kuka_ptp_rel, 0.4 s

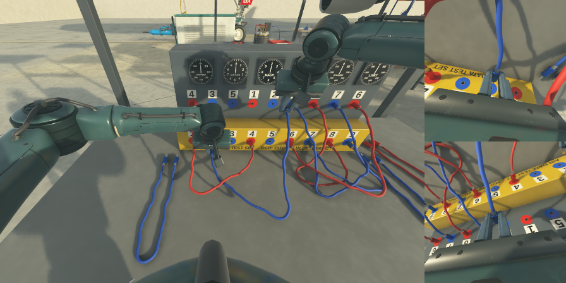R joints 120 43 -110 96 91 -76 59, 558 -225 215, 41 -6 -91, 13 99 0, 14. L joints 90 14 -97 91 65 -78 80, 534 2 56, 42 -1 -91, 1 100 0, 14. Torso joints 360. Base. Head 0 40. Camera 115 0 448, 77 0 -64, 0 -100 0

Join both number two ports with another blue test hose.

R: PTP_REL {A1 -4.91, A2 -2.15, A3 -0.40, A4 -6.37, A5 -0.47, A6 5.55, A7 -8.42}
R: GRIP(0.0)
L: PTP_REL {A1 0.05, A2 0.05, A3 0.03, A4 0.08, A5 0.03, A6 -0.04, A7 0.02}
L: GRIP(0.0)
